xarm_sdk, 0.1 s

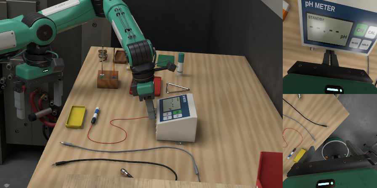R 572 13 157, 0 0 -100, 0 -100 0, 110. L 644 406 37, 20 15 -97, 61 -79 0, 5. Camera 1460 -709 659, -57 73 -37, 77 63 6
right.set_servo_cartesian([572.1, 13.2, 157.4, 179.9, 0.1, -0.1])
right.set_gripper_position(850)
left.set_servo_cartesian([644.3, 405.9, 37.1, 180.0, -14.6, 37.5])
left.set_gripper_position(38)

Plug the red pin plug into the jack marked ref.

right.set_servo_cartesian([571.9, 13.1, 157.6, 179.9, 0.1, -0.1])
left.set_servo_cartesian([644.4, 406.4, 36.8, 179.8, -15.0, 37.5])
left.set_gripper_position(123)
